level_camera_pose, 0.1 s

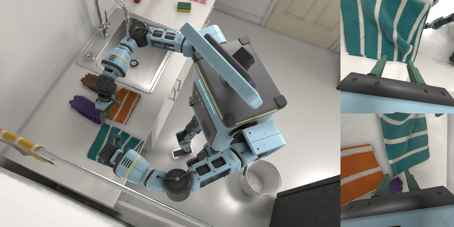R -252 1203 530, -7 86 -50, -35 -49 -80, 41. L -166 1194 303, 4 100 9, 92 0 -39, 56. Base. Camera 2173, 7 90 43, 100 -7 0
R437801382493586450465451420041 L458798326504600509592500461056 B500500500

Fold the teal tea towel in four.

R438797383492587452457453423041 L456798327
